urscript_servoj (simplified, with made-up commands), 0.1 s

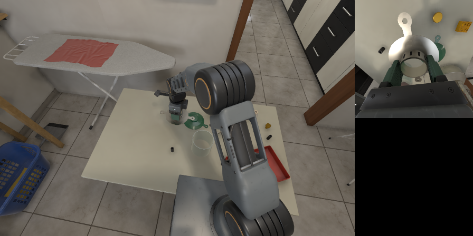R joints -30 43 94 0 43 -54, 487 250 154, 0 0 -100, 100 -9 0, 57. Torso joints 576. Base. Camera 10 177 812, 56 8 -83, 15 -99 0
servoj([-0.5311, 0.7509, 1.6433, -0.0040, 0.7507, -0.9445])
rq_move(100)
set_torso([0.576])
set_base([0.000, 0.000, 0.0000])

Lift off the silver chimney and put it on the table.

servoj([-0.5948, 0.8709, 1.6081, 0.0088, 0.6622, -0.8819])
rq_move(127)
set_base([0.000, 0.000, -0.0003])
